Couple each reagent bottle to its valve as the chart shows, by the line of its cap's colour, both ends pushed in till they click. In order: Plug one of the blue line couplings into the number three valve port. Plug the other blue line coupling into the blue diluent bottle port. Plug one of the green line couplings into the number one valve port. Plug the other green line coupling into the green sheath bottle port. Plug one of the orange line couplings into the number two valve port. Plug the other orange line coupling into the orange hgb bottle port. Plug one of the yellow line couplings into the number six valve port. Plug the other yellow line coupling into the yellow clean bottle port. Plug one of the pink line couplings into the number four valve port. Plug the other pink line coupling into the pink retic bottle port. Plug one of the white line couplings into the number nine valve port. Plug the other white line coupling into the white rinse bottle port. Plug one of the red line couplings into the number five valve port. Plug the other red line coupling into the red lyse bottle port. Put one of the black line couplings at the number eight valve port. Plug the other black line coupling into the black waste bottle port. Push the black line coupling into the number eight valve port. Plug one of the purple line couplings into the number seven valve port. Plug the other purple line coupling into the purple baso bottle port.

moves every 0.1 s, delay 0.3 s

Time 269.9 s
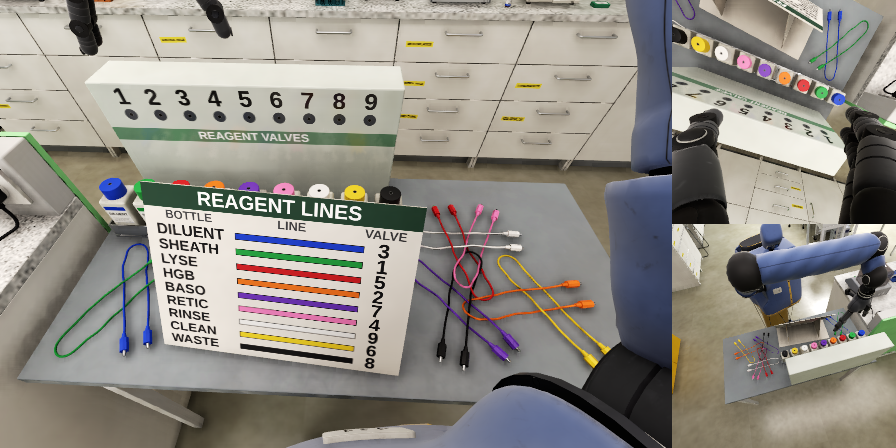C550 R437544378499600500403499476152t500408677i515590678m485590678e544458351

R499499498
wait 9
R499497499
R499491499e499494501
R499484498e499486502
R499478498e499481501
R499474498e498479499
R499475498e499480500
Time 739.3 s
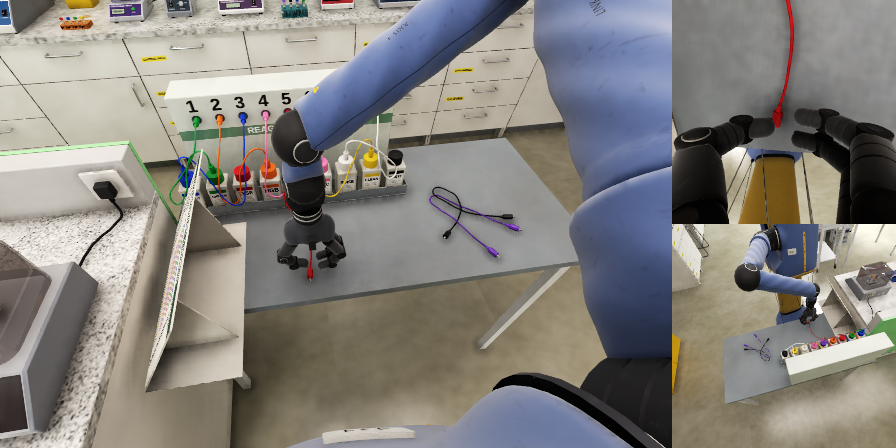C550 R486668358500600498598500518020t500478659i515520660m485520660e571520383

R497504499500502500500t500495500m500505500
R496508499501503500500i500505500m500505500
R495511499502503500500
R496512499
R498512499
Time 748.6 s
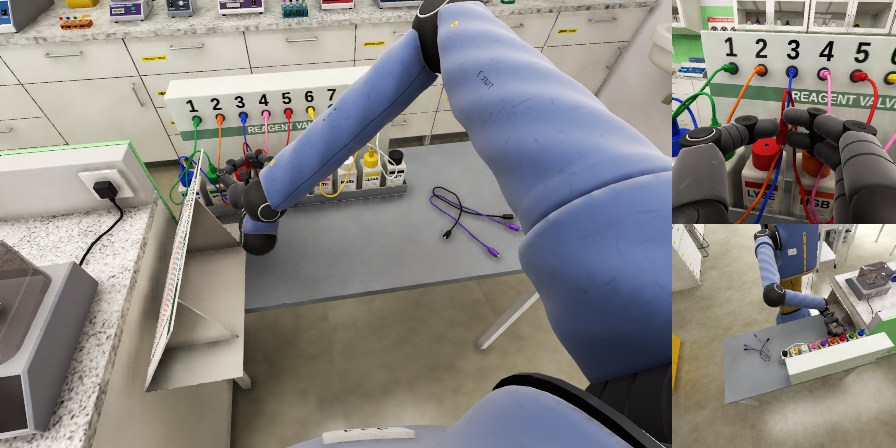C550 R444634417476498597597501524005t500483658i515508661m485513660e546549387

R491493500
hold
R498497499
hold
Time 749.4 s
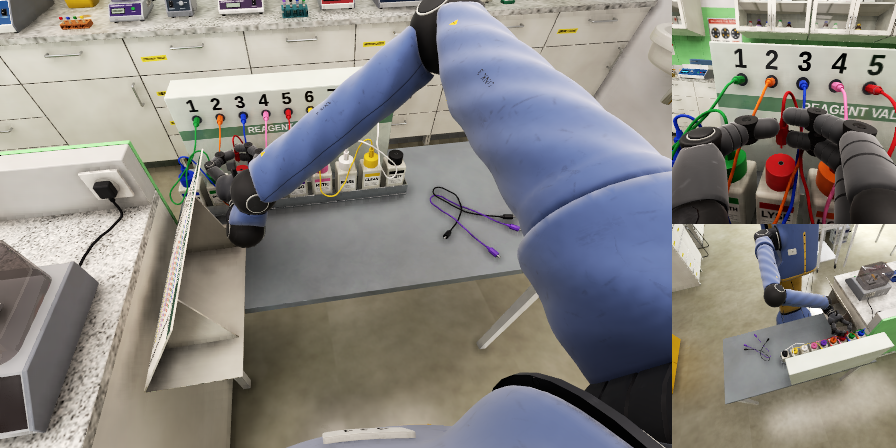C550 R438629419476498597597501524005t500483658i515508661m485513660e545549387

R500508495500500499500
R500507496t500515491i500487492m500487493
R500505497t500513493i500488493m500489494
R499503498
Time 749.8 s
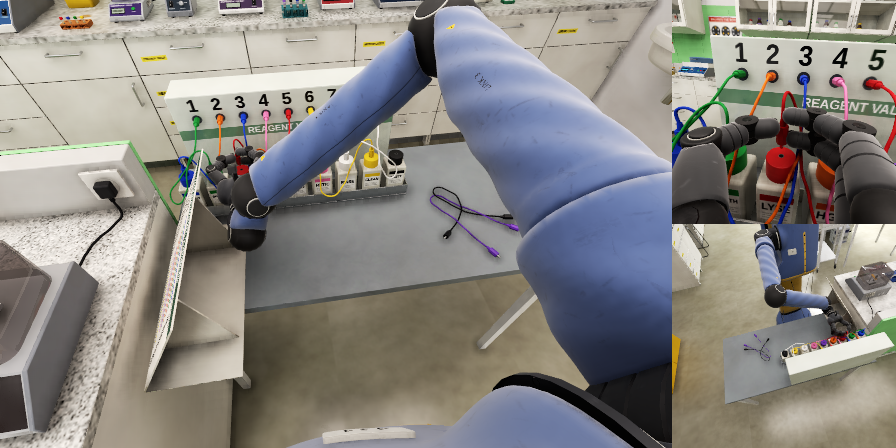C550 R438632418476498597597500524004t500484658i515508661m485513660e545551387

R499502500
R499502501
R499501501
R499500501
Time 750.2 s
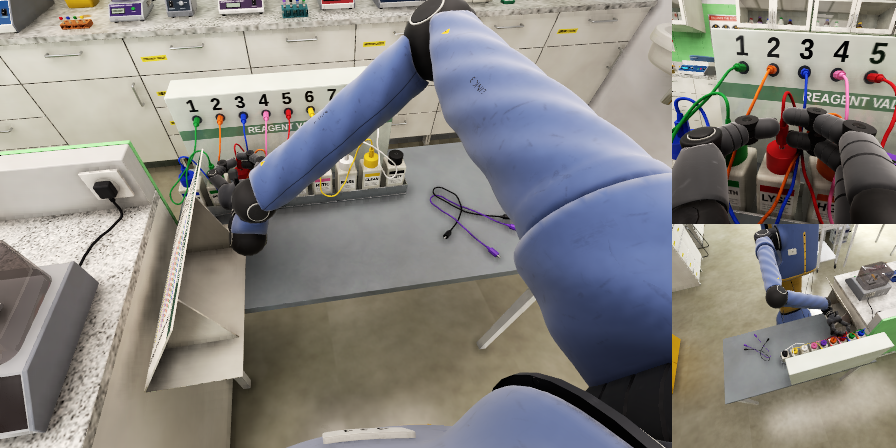C550 R438635417476498597597499524005t500484659i515508661m485513660e543552387

R499499501
R499499501
R499500501
hold
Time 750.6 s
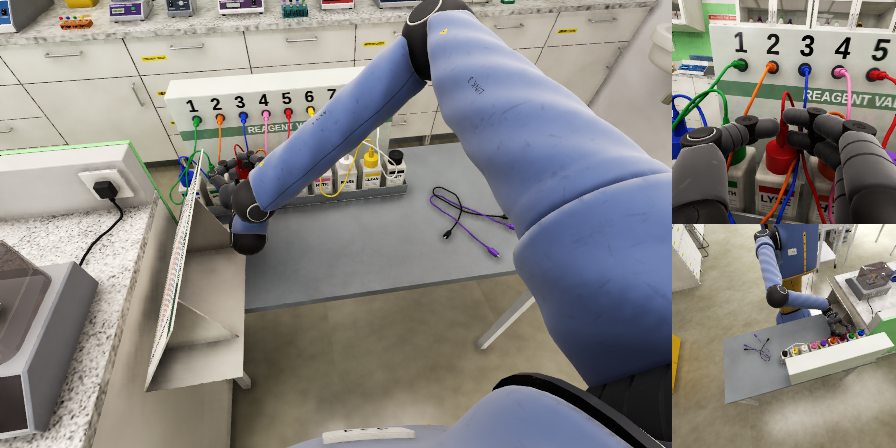C550 R438636418476498597597499524005t500484659i515508661m485513660e542552387

R499501499t500515492i500486492m500488494
R499501498t500517490i500485491m500486493
R499502497t500518489i500484490m500485492
R500503497
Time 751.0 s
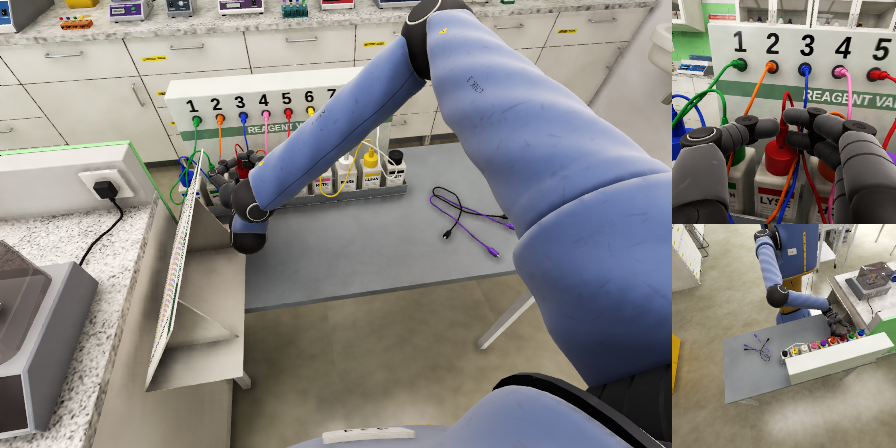C550 R438636419476498597597499524004t500484659i515508661m485513660e542552387

R500504497
R499504497t500518489
R499505498
R500505499500500499500
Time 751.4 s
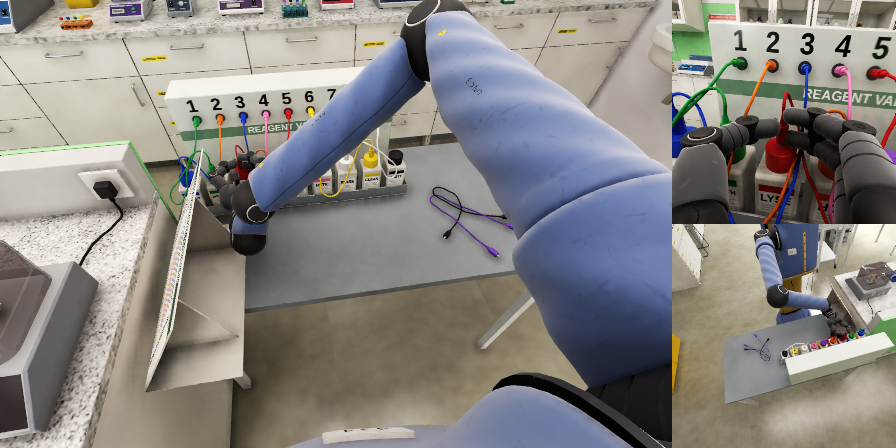C550 R438636418476498597597499524004t500484659i515508661m485513660e542552387

R500506499
R499507499500500500500
R499508499500500499500
R499508498502500494500
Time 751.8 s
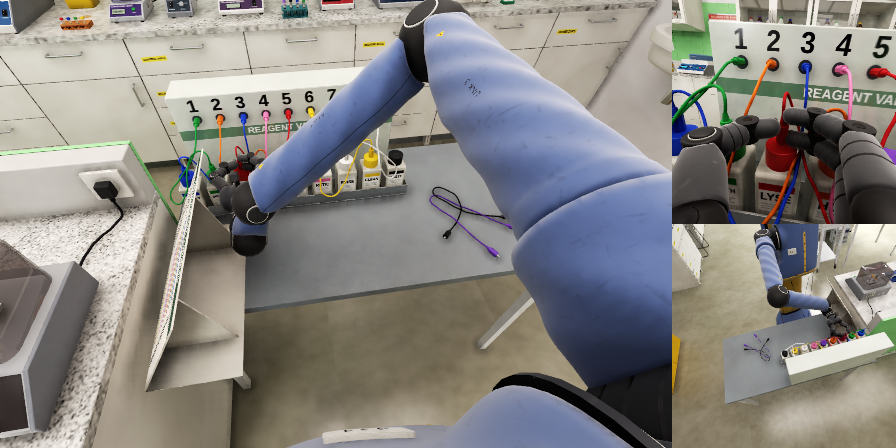C550 R438637419476498597597499524004t500484659i515508661m485513660e541553388

R498507498503500490500
R498507498502500493500
hold
R499504498e496499499
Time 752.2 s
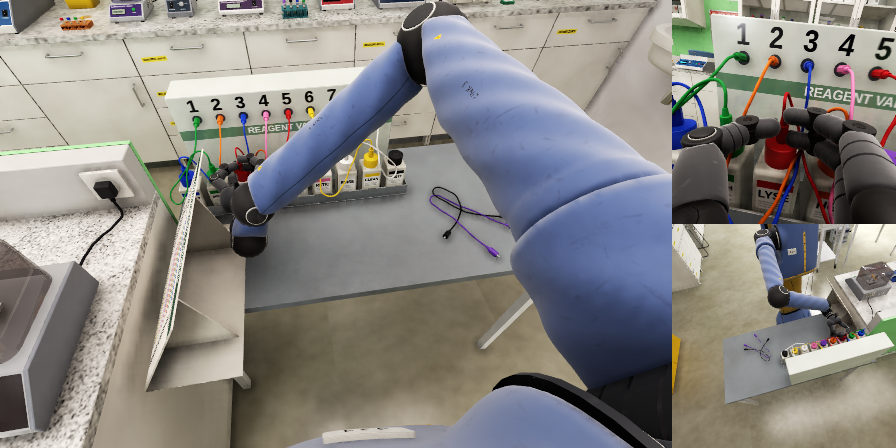C550 R438638419476498597597492524004t500484659i515508661m485513660e540554388

R499501498e497496499
R499500498
R499499498
hold
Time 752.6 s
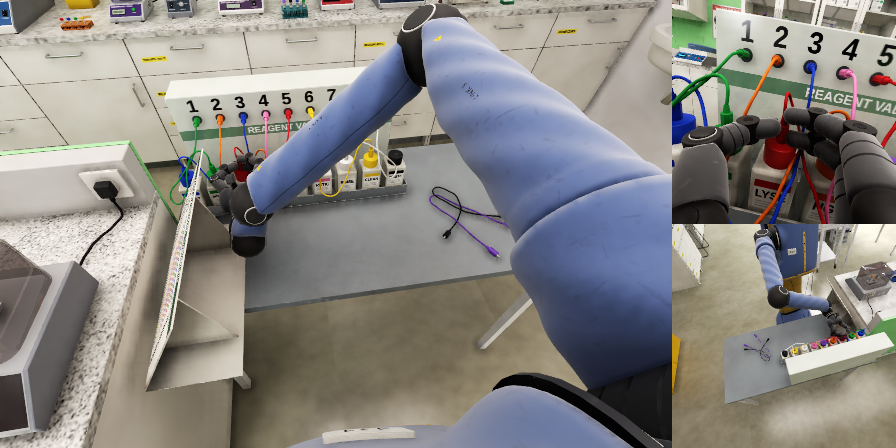C550 R437638419476498597596489524003t500485658i515509662m485513660e540554388

hold
hold
Rt500515490i500485490m500487492
Rt500506495i500497494m500496496
Rt500494501i500510498m500507499
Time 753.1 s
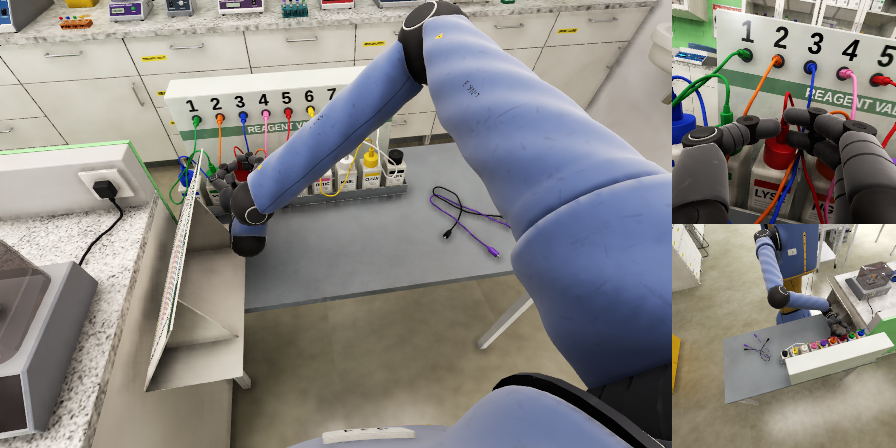C550 R438638418476498597596488524003t500485658i515509662m485513660e541554387

Rt500490502i500514499m500510500
Rt500489502i500514499m500511500
R500499499t500493500i500509500m500509501
Rt500498499i500503500m500507500
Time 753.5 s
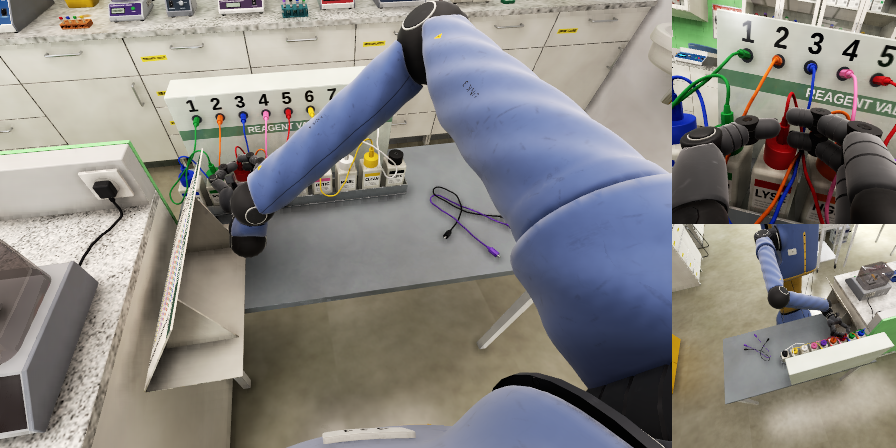C550 R438638418476498597596488524009t500483658i515513660m485516659e541554387

hold
Rm500502500
hold
R499498498m500499501
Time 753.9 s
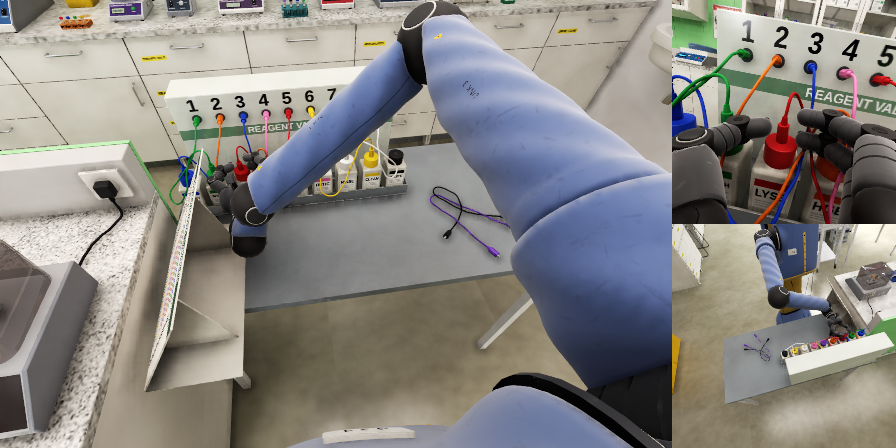C550 R438638418476498597596488524028t500474659i515524660m485526660e541554387

R500498496
R501497492m500498501
R502496488m500498500
R505493485500499499500m500498500
R508489482499498498500
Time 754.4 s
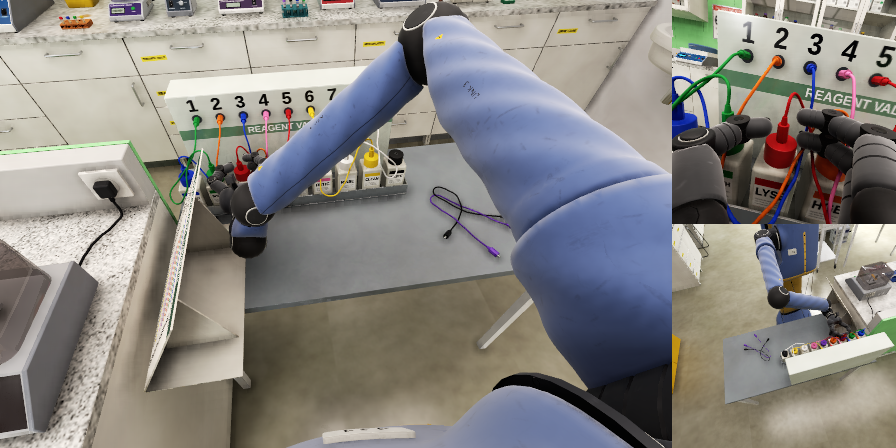C550 R438638417476498597596488524028t500475659i515524660m485526660e541554387

R510482480499496497500
R514477479498495496500
R519475480497494495500e526469500
R525477482495493494500
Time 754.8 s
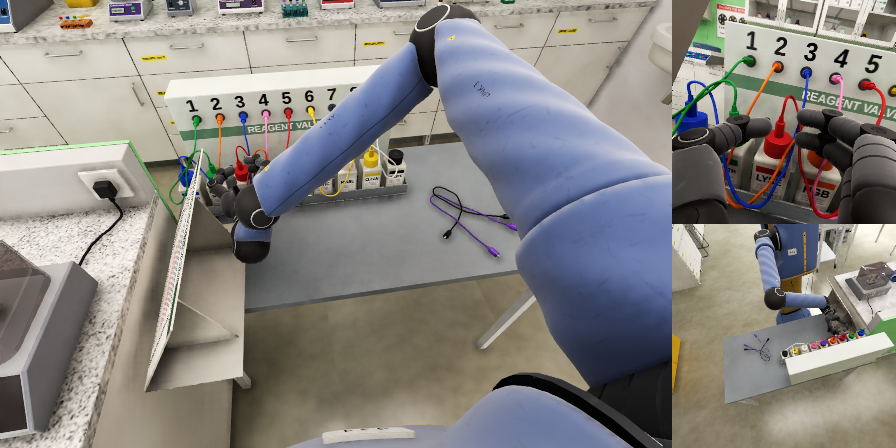C550 R441634410473500596596487526027t500475659i515524660m485524660e546555387

R531482485492494495500
R538491488488496495500
R541497491486497495500
R539500493487497496500
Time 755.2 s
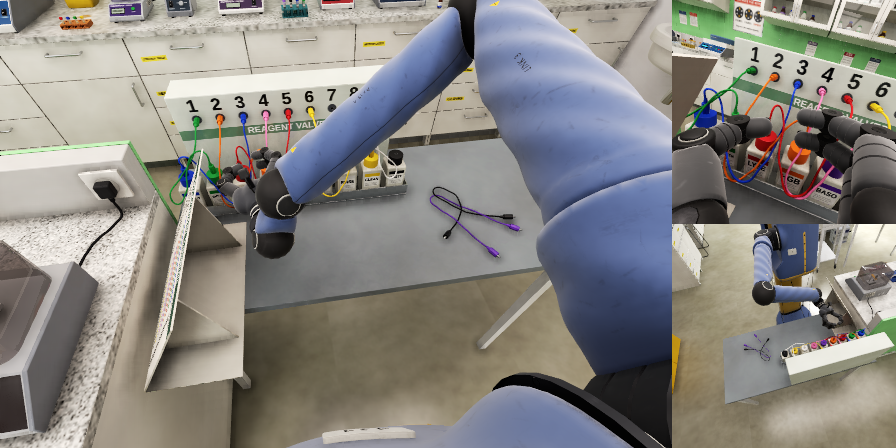C550 R450625402464509593591482537027t500475659i515524660m485524660e559543387

R535501494488498497500e531452487
R537501494486499496500e540453482
R544502493484499495500e559465476
R549502492483500495500e562470472
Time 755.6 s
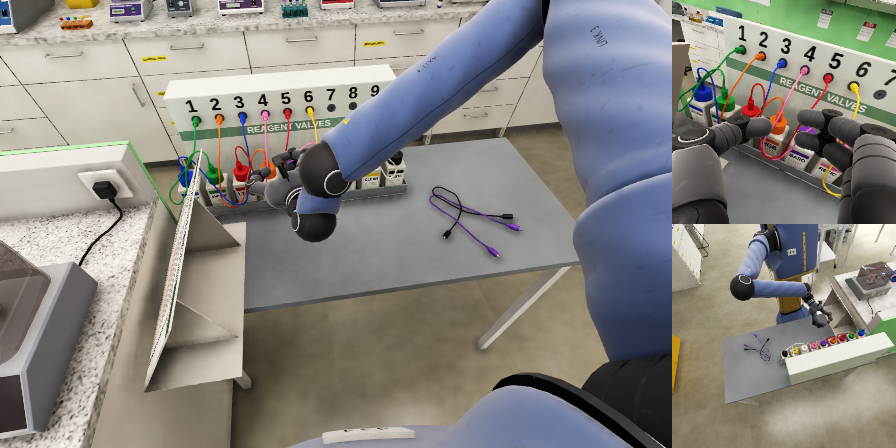C550 R467624398461528587588485545027t500475659i515524660m485524660e581533384

R550502492481501496500e564477469
R550502492481502496500e566480464
R550503493481503496500e563485462
R550503493480504497500e561489459
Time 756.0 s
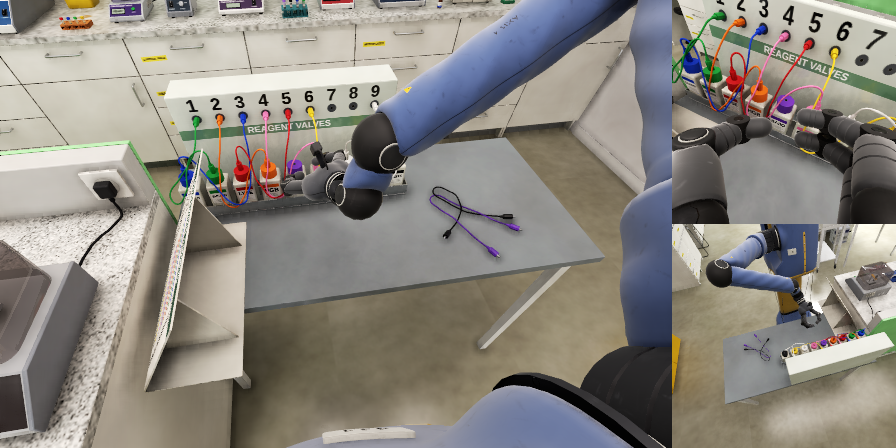C550 R488627395462550578587491548027t500475659i515524660m485524660e603517374

R550502493480505498500e558492457
R551502492481506498500
R551503493481508498500
R550505494481510498500e545515464
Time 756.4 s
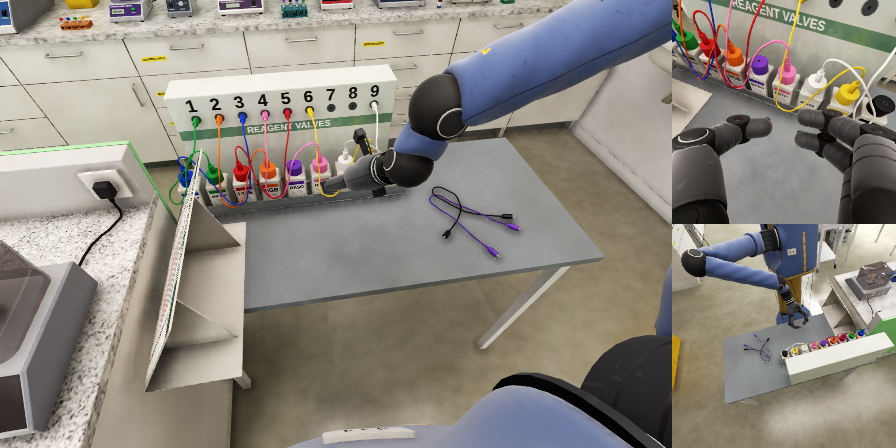C550 R510629391467571562589502546027t500475659i515524660m485524660e630510358

R549508495482512498500e542530469
R549511497483515497500e536540476
R549513497483517497500e527542481
R547516498484520496500e519531487
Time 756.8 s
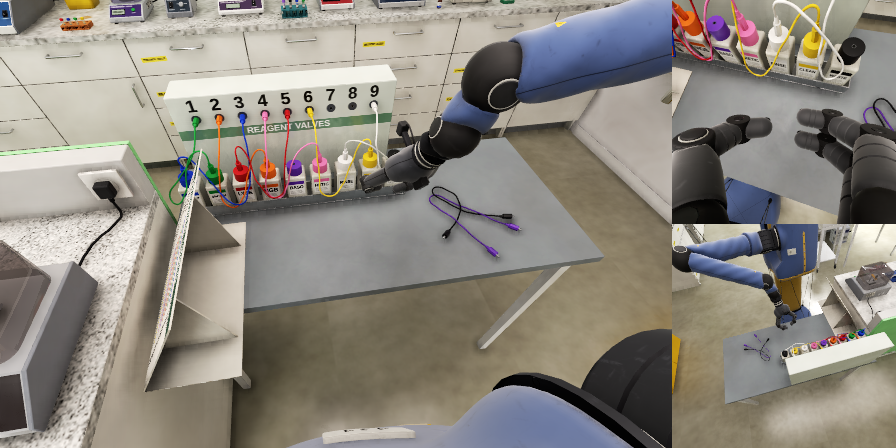C550 R533631387474586544594512532027t500475659i515524660m485524660e652513340

R545519499485522495500
R541521501485524495500
R539523502486527495500
R536525502487526495500e496504506
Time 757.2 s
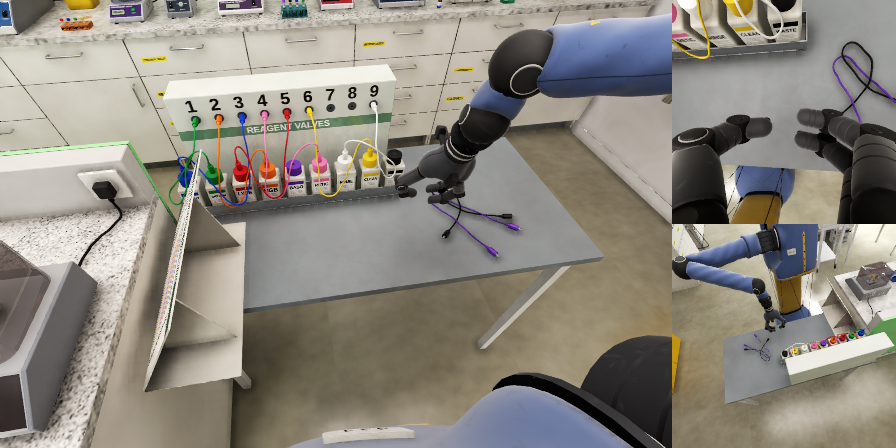C550 R557640385487596524599514498027t500475659i515524660m485524660e665530330

R533526503488524496500e496504506
R526527503491520497500
R517530501494513498500
R509530499497507498500
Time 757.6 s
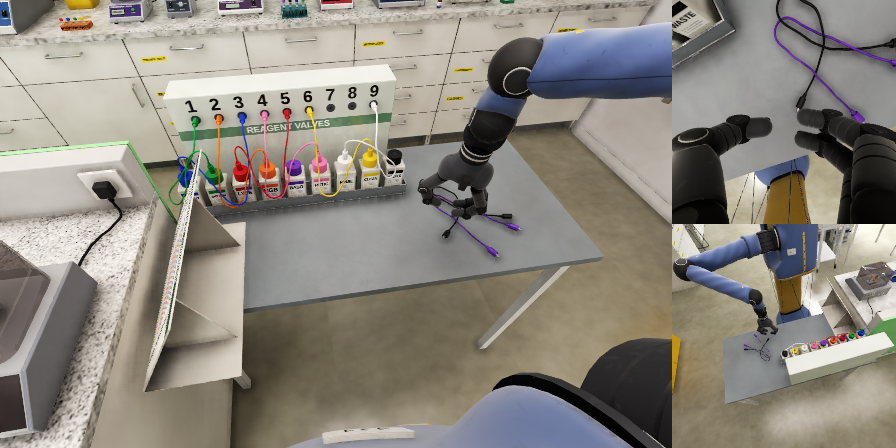C550 R572650386497600509593506463027t500475659i515524660m485524660e665532331

R503526499499503499500
R500520499e498514504
R500513499e500514501
R500506499e503511498
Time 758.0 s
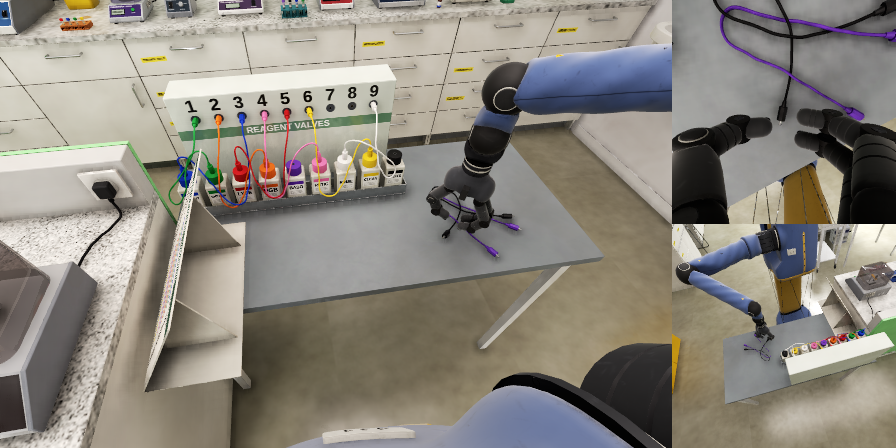C550 R579665386500600500585500447027t500475659i515524660m485524660e663537334

hold
R499499499
hold
hold
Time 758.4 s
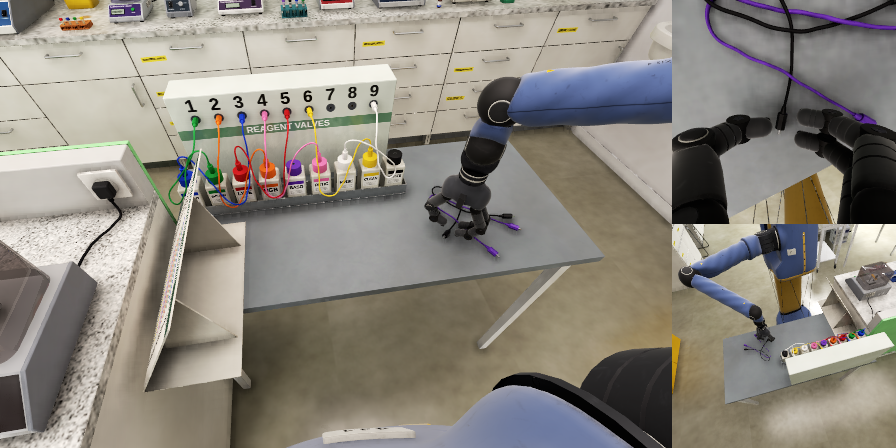C550 R579669386500600500585500447027t500475659i515524660m485524660e663541334

hold
R500501499t500498500i500502500m500502500
R500505500
R499509501500501500500
R499512500
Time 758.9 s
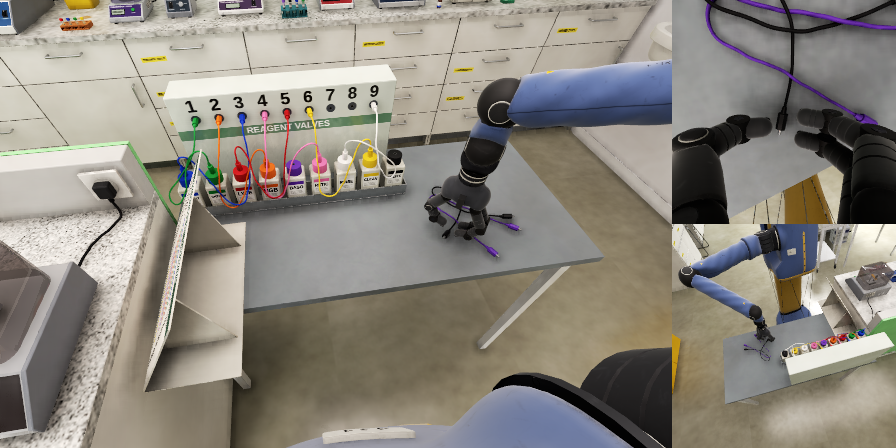C550 R579670386500600500585500447027t500475659i515524660m485524660e663541335

R499512499
R500510499e499511501
R500505499e501511499
R500502499e503510497
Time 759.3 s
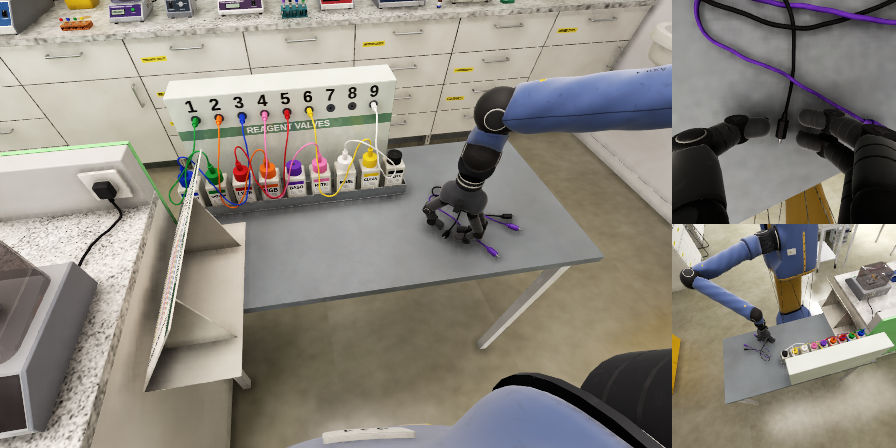C550 R579675386500600500584500446030t500473659i515526660m485526661e662543336

hold
hold
hold
R501499497500497500500t500505500i500496500m500496500
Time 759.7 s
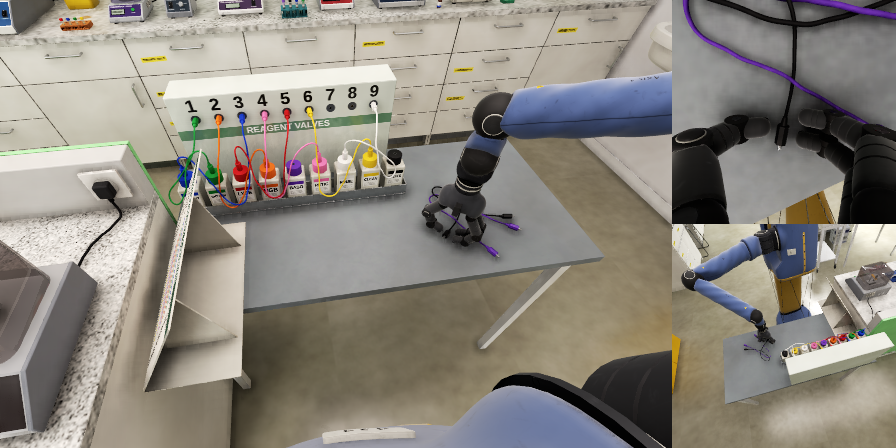C550 R579677387500600500584500446030t500473659i515525660m485525660e662546336

R502499496500495500500t500506500i500495500m500495500
R501498496
R500498498t500503500i500495500m500495500
Rt500502500i500495500m500495500
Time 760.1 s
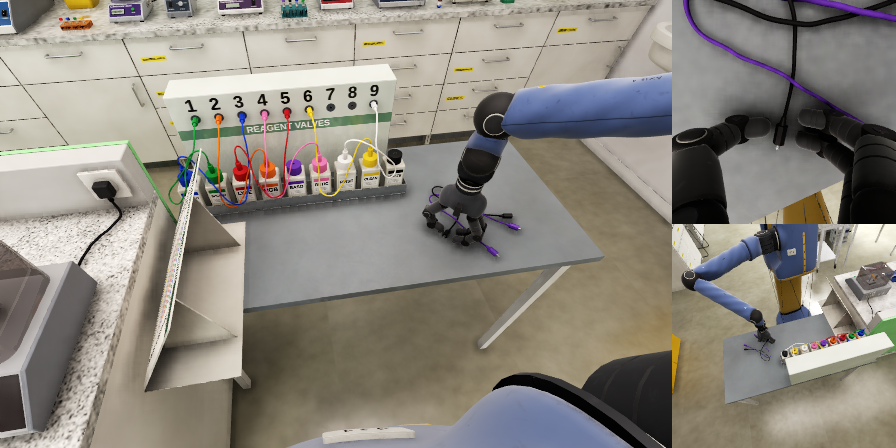C550 R579677386500600500586500448026t500475658i515524660m485524660e663546335

Rt500502500
Rt500503500i500495500m500495500
Rt500504500i500495500m500495500
Rt500504500m500495500
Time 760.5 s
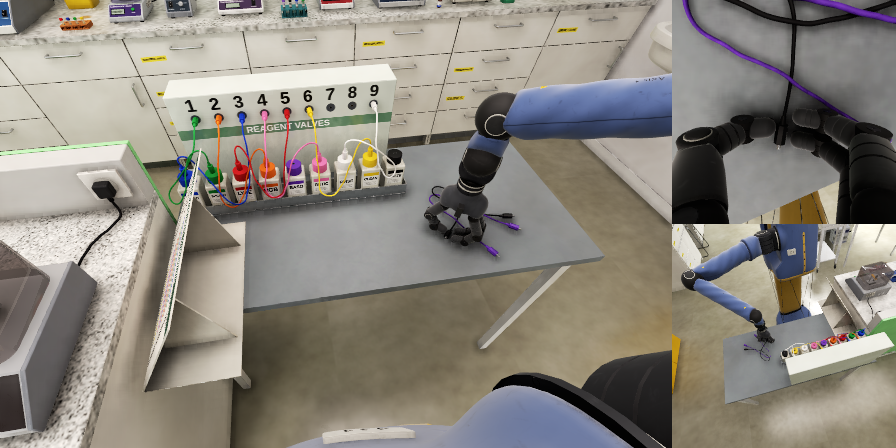C550 R580677386500600500586500450015t500479659i515517660m485517660e663546335

Rt500499500i500495500m500500501
Ri500495500m500501500
Ri500495500
Ri500495500
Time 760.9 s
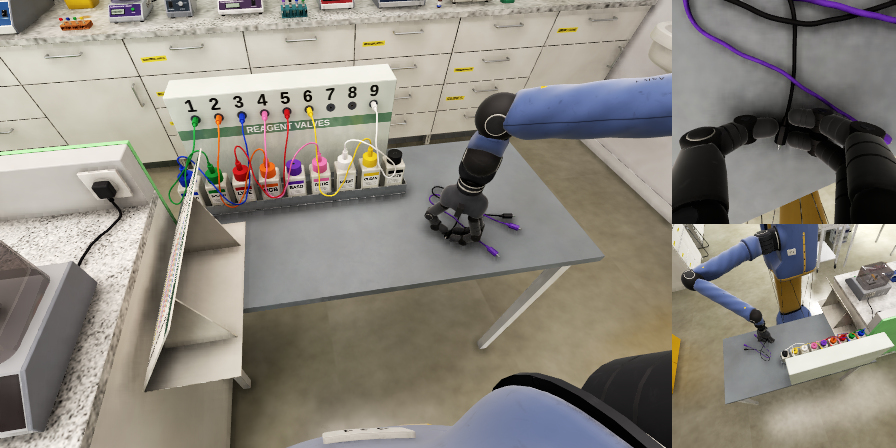C550 R580677386500600500586500450009t500482659i515513660m485514660e663546335

Ri500498500
Rt500506498i500497498m500496498
Rt500511495i500494496m500492496
Rt500514493i500491494m500489495
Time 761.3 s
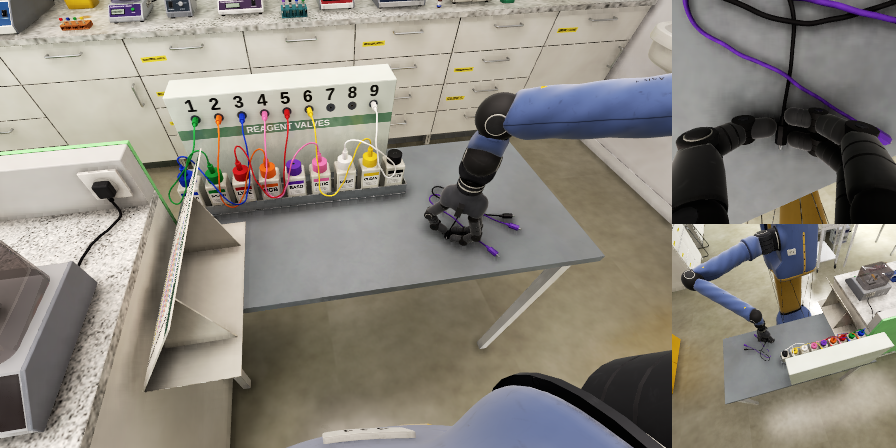C550 R580677386500600500586500450010t500480659i515509660m485515660e663546335

hold
R499497499
R499495499m500490495
R499492499t500512493i500491495
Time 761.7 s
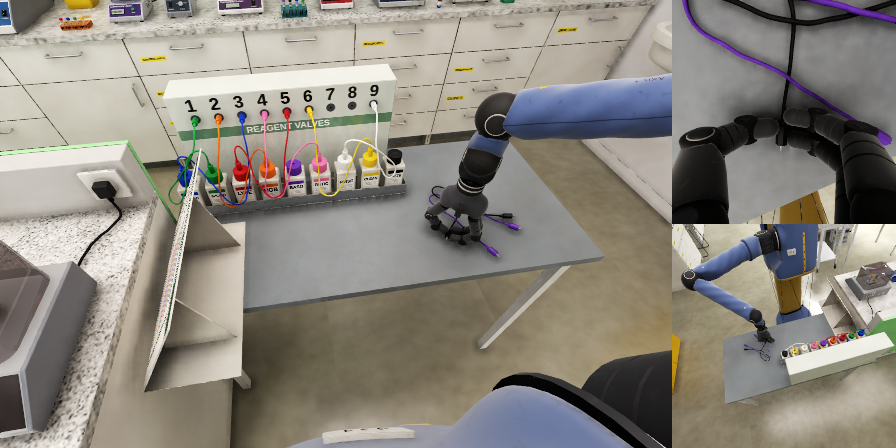C550 R580677386500600500586500450006t500483658i515509660m485514660e663546335

R500489499
R500488499
R499488499
R499490499
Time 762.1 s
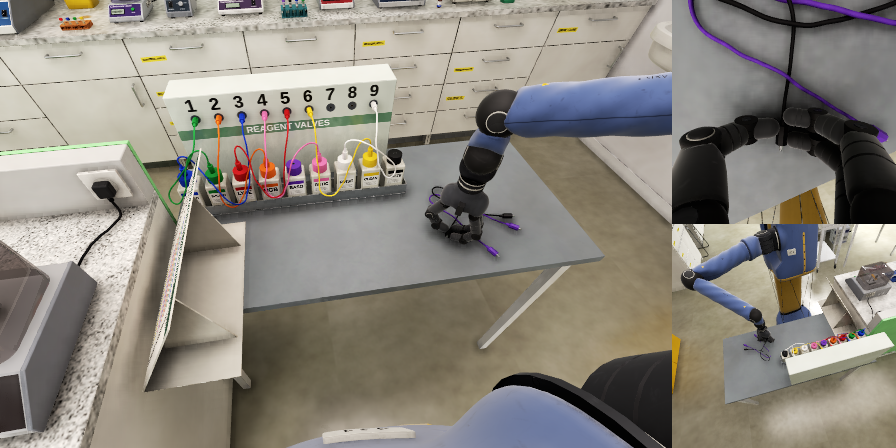C550 R580674386500600500586500450005t500483658i515508659m485514660e664545334

R499494499
R499497498
hold
hold
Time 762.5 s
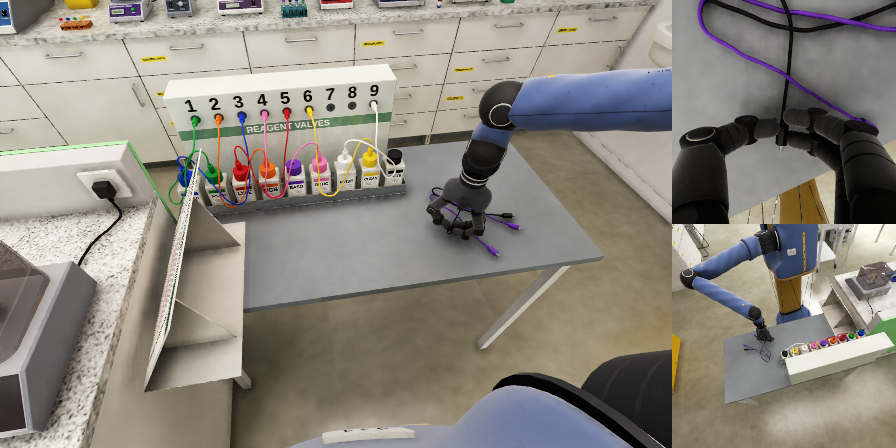C550 R580671386500600500586500450005t500483658i515508659m485514660e664545333

hold
R499500499
R499502499
R500505499
